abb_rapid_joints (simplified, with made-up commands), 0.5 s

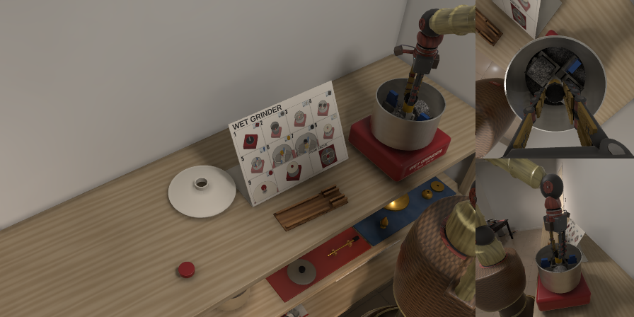R joints 37 -2 27 98 0 56 115, 425 -299 261, 0 0 -100, 47 -88 0, 39. Torso joints 276. Base. Camera -35 1078 1360, 46 -51 -73, -74 -67 -1
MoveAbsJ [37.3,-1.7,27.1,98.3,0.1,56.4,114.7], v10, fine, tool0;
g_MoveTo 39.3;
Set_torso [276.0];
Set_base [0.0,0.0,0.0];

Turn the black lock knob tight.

MoveAbsJ [37.4,-1.5,27.1,98.0,0.3,56.5,155.3], v10, fine, tool0;
g_MoveTo 50.5;
Set_base [-0.1,-0.1,0.0];
